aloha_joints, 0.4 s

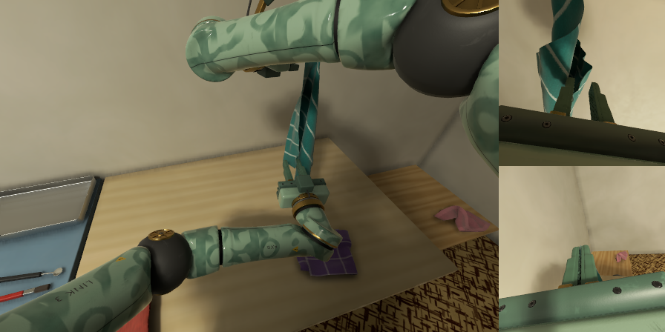R joints 124 -10 -124 61 115 -145 -14, 619 -121 1291, 52 -85 -11, -85 -52 0, 2. L joints 59 -14 -90 64 -7 -105 130, 573 -114 1020, 99 11 5, -11 99 0, 24. Torso joints 360. Base. Head 0 42. Camera 142 0 1404, 74 0 -67, 0 -100 0
[1.032, -0.242, -1.571, 1.115, -0.114, -1.832, 2.276, 0.22, 2.165, -0.167, -2.161, 1.057, 2.006, -2.522, -0.248, 0.02, 0.360, 0.000, 0.000, 0.000, 0.001, 0.732]

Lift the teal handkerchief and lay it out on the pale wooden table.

[1.032, -0.242, -1.571, 1.115, -0.113, -1.832, 2.276, 0.22, 2.164, -0.168, -2.162, 1.056, 2.008, -2.523, -0.247, 0.00, 0.360, 0.000, 0.000, 0.000, 0.001, 0.733]
